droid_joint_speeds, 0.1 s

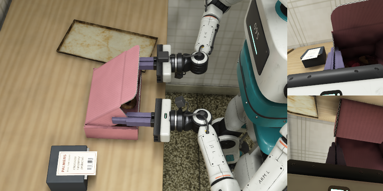R joints 21 35 -72 118 -55 -76 88, 508 -132 118, 100 -5 -6, 4 100 -1, 2. L joints 33 34 -83 115 -50 -75 91, 521 84 118, 99 -9 -7, -9 -100 -2, 2. Torso joints 388. Base. Camera 443 661 1094, -1 -56 -83, -100 1 0

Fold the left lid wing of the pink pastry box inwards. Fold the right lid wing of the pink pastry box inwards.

[0.00, 0.00, 0.00, 0.00, 0.00, 0.00, 0.00, 1.00, 0.00, -0.01, -0.01, -0.01, -0.02, -0.01, -0.01, 0.87, 0.000, 0.000, 0.000, 0.00]
